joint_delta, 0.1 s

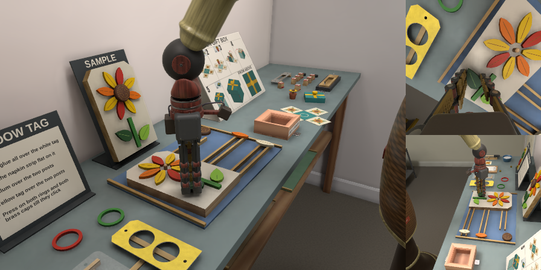R joints -39 43 24 84 0 30 -9, 509 392 57, -1 0 -100, 74 -67 0, 34. Torso joints 327. Camera 68 814 465, 62 -66 -43, -74 -68 -3

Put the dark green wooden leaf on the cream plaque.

R500502499498500502500515
